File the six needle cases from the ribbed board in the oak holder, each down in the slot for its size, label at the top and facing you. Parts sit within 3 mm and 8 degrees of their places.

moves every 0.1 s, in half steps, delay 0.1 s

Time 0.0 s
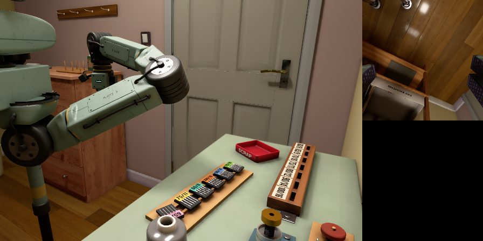C516 R430557471500600500507500600120e490518407

hold
R504494492499508498500
R514482481499522496500
R530464460500546493500
R549448437499572488500
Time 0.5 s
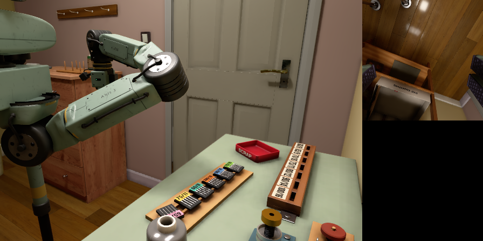C516 R433554468502600500519500598120e489516404

R561440419500588486500
R567436410502594482500
R571440405504594481500
R574442400505598479500
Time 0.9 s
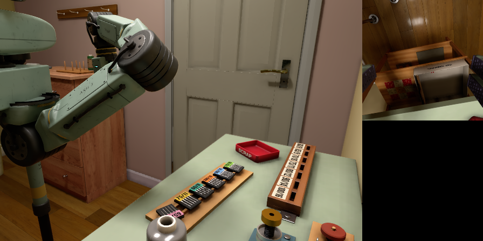C516 R444543453511599497568495573120e482506380

R577446396510596479500
R578448398511594478500
R580452394513594476500
R578456395515590475500
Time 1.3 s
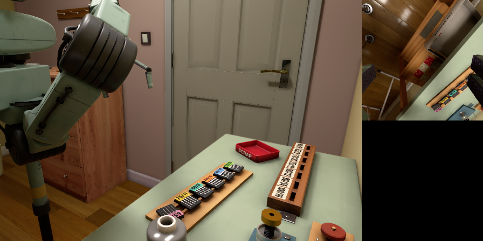C516 R462530428523597492597477500120e466502352

R581458393519590475500
R581460393522588472500
R583462392524588471500
R581464393527586472500
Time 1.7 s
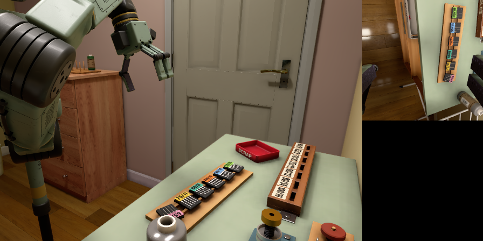C516 R480521405534593487569466436120e448504334

R582466390530586470500
R582468387532586468500
R580470394533582467500e462520473
R579472397535580466500e474520479
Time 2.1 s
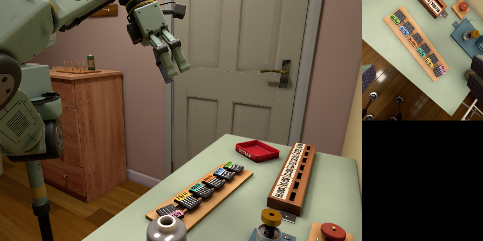C516 R497514382544588483509477403120e433506325

R566480413530566472500e478514486
R543486443521544481500
R524490469511526488500
R511496488
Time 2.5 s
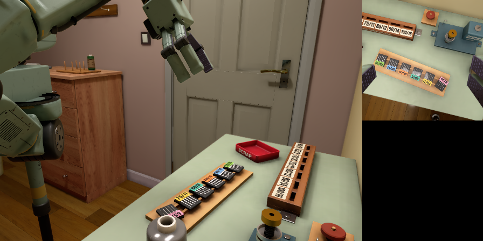C516 R509509366551584480465499406120e428509322

R503500498501502497500
hold
hold
Re513508498
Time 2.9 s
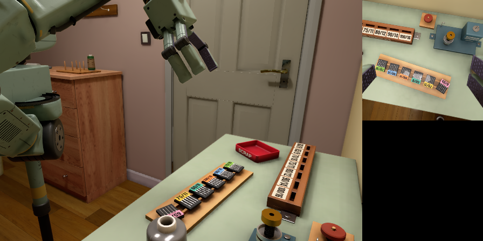C516 R509509365552583480463500407120e428509322

Re534524496
Re544532497
Re533522499
hold
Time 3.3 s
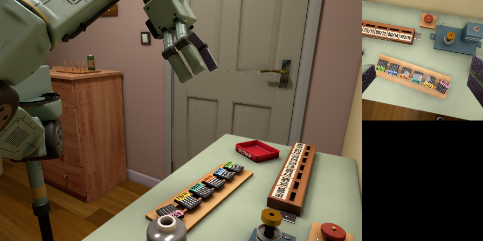C516 R509509365552583480463501407120e434514321

R500500500
hold
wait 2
B500501499
B501505496
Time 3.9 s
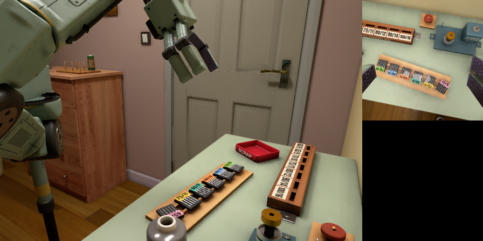C516 R509509365552583480463500407120e435515321

B503511492
B506517487
B508522482
B509528477
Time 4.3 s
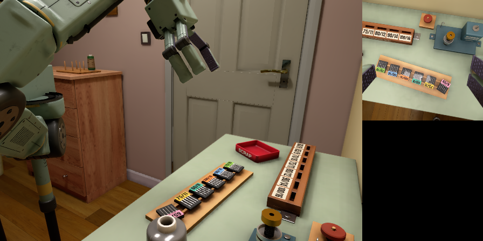C516 R510509366551583479461500408120e435515323

B511533473
B512536471
B513537469
B513540467
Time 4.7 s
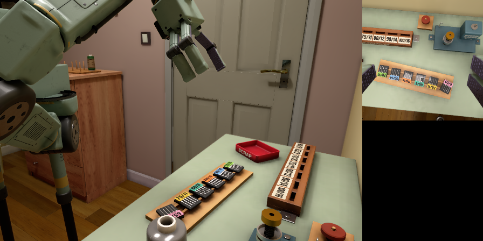C516 R512509367550583475454500411120e434515330

B513540467
B513539468
B514539468
B512536471
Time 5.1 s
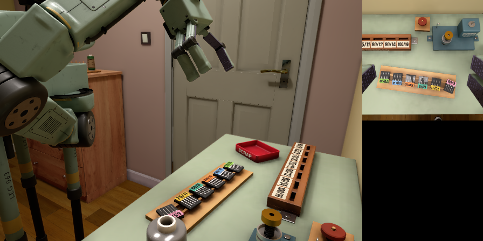C516 R515509368547583470445500416120e434515339

B511533473
B510529476
B508524480
B506518485
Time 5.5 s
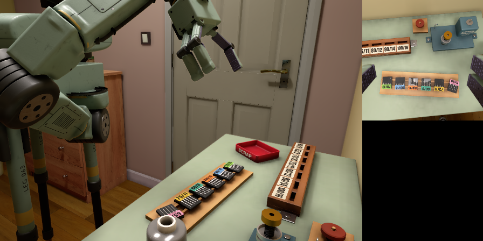C516 R518509368544583466438500421120e435515347

B504513490
B502507495
hold
hold
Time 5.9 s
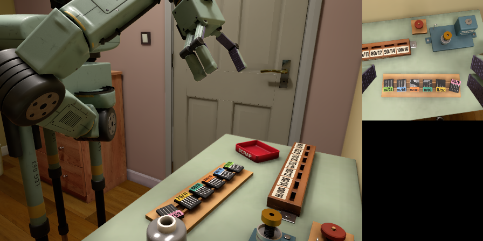C516 R520509369543583464436500423120e435515350

hold
hold
R500502500500500500460
R495510496505500504460e493500500
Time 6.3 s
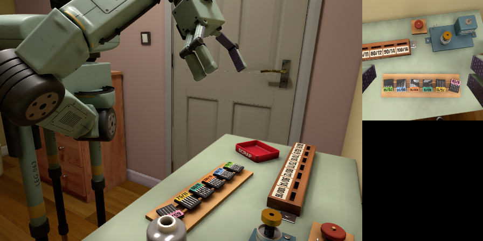C516 R519509368543583464436500423120e435515350

R490524490510502508460e478500500
R481550479520506515460e456496503
R470574470530508523460e437490507
R459590462537508528460e445506501
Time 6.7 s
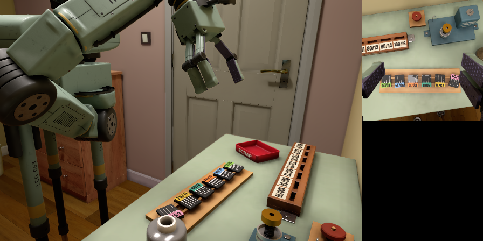C516 R517515366537588471434502425097e430515350

R456602457539510532460e464528491
R455608456540510533463e472528490
R456604457538510534500e480524492
R456600460537510535500e492514496
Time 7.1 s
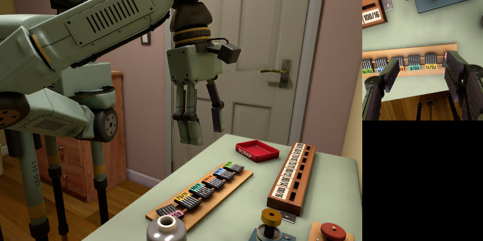C516 R508537357514599496428507431061e420518349

R458596461536510538500e506520491
R466578468532510536500e522518490
R473562475528510534500e530504494
R480540482520508525500e525498497
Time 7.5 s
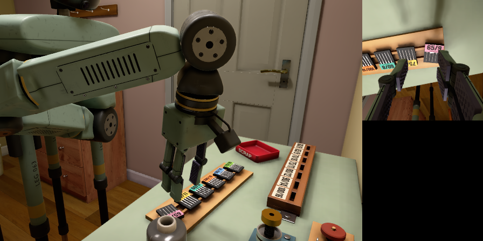C516 R499557349487596523421504439042e421523347

R489522491513504515500e518502497
Re511502498
hold
R500500500498500501500
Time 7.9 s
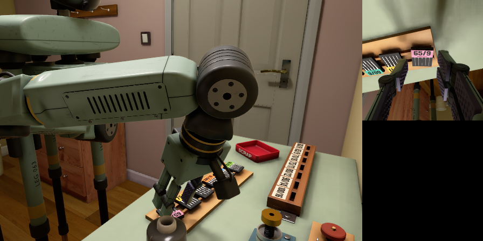C516 R496563347476590535418501442042e425523347

hold
hold
R503502498498500497500
R505506497495500496500
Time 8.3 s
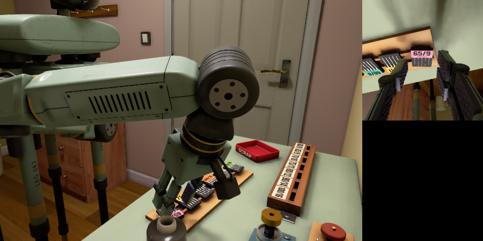C516 R496563347475591535418500442042e425523347

R503514498495502496500
R502520496496502498500
R501522497
R500522500499500498500
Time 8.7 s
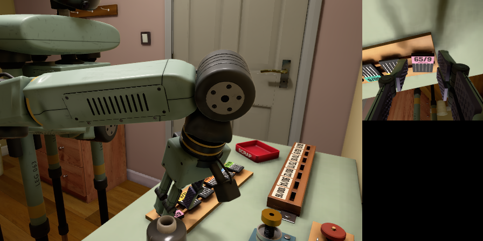C516 R497566346478592532418500443042e424524347

R500516500
R500510500
R500508500
hold
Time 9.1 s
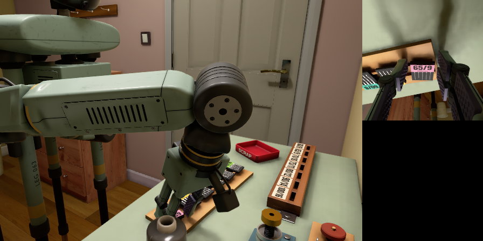C516 R497570346478592531418500443042e423525346

hold
R500500500500500500488
hold
hold
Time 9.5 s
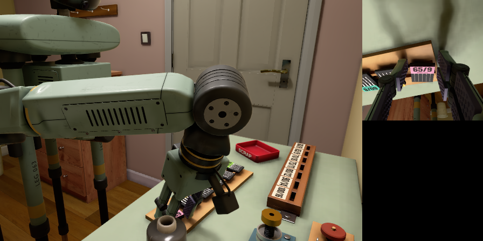C516 R497570346478593531418500443041e423526346

hold
hold
hold
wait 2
R500494500
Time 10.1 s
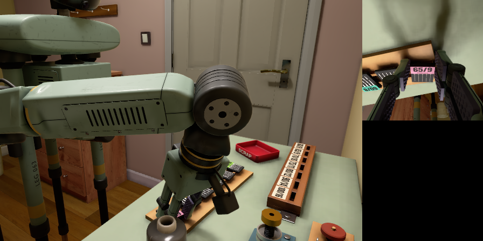C516 R497570346478592531418500443035e423526346

R503488501499500498500
R511480509494498492500
R525476522487496482500
R546474541481494469500
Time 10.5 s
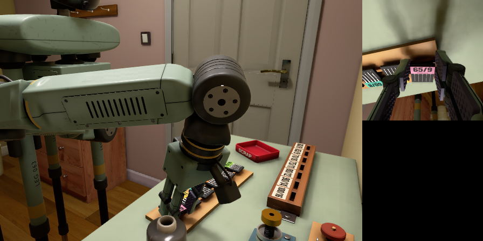C516 R499567347482594528418502442035e423524347

R567474558476490458500
R582476572472490456500
R588480582472490459500e511490502
R594482586474492462500e539510490
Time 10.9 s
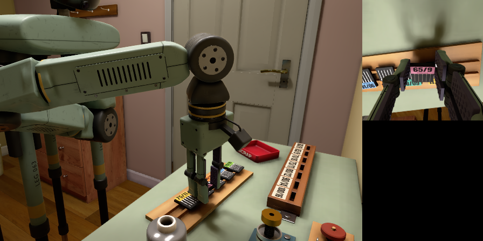C516 R514562361509599509425513435035e420520348

R595486588475492464500e555512489
R595488588474492467500e574514490
R596488589473492468500e587504499
R596490587474492469500e600504504
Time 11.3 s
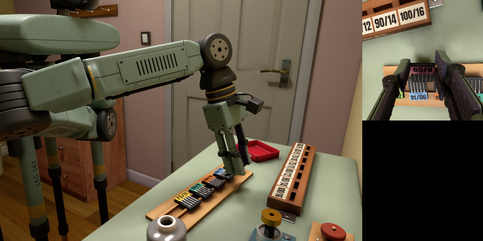C516 R534559380534594491433517428035e432522347

R595492585474494469500e611510509
R596494587472494470500e619506520
R599494587470494470500e628510533
R600494584466494468500e625502547
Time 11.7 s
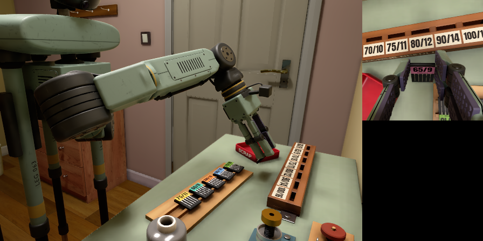C516 R555557398553581475440515421035e455522349

R599498577466496468500e621508555
R598500571462496466500e613504565
R596504565459496465500
R581504551464498469500
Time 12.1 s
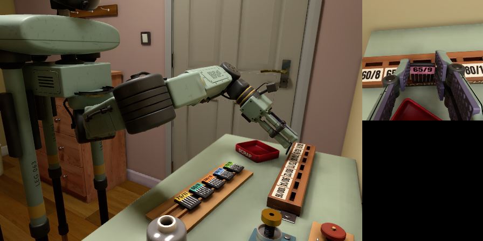C516 R574557413569560460445508417035e482523362

R565506531472498478500
R543508514484498487500
R526508502493500493500
R511506498
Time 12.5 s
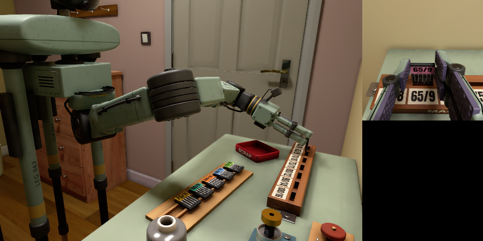C516 R589558421579538451447500415035e495522373

hold
hold
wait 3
R499504498
R496506498
